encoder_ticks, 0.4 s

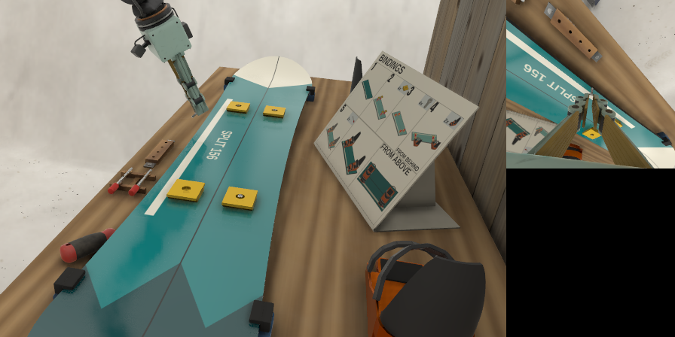R joints 69 34 110 29 11 140, 364 -795 66, 24 -37 -90, 83 56 -1, 9. Torso joints 20. Base. Camera -772 -1078 483, 88 10 -46, 14 -99 7
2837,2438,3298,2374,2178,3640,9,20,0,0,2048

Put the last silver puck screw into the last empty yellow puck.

2856,2411,3423,2351,1904,3721,0,20,0,0,2048
